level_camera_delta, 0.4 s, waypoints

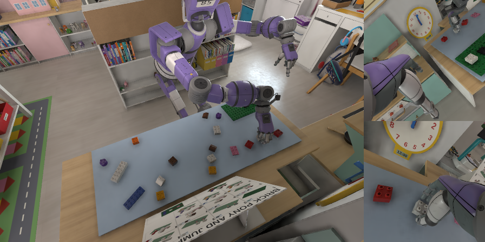R 362 717 479, 0 100 0, 10 0 -100, 44, tips 15 17 124, 23 75 125, 7 77 125, -10 40 66. L 551 592 856, 0 100 0, -26 0 97, 71, tips 15 12 123, 15 -104 124, 6 -44 74, -10 -41 66. Base. Camera 753, -4 77 64, 100 5 0

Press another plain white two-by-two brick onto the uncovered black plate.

R500508500500500499488t500506500i500492500m500494500r500500499 L500500500500500500501t500500500i500498500m500500500r500500500 B500500500
